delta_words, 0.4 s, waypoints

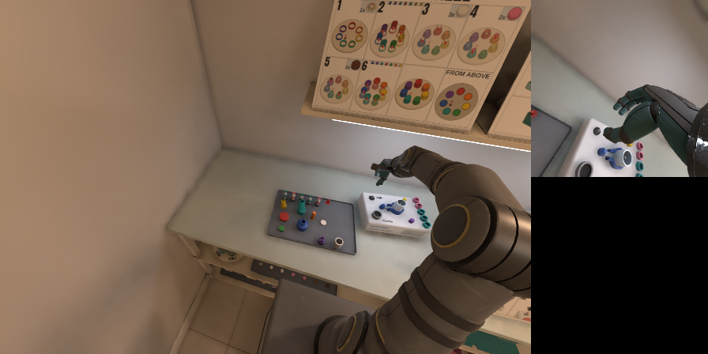R 404 527 455, -3 100 1, 39 0 92, 34, tips 13 17 104, 20 63 105, 5 64 105. Base. Head 17 49. Camera 734, 0 75 66, 100 0 0

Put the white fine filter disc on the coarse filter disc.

R left 139 down 74 near 39 tipnear 1 cw 21 tipright 2 close 1t500499500i500499500m500499500 B500500500
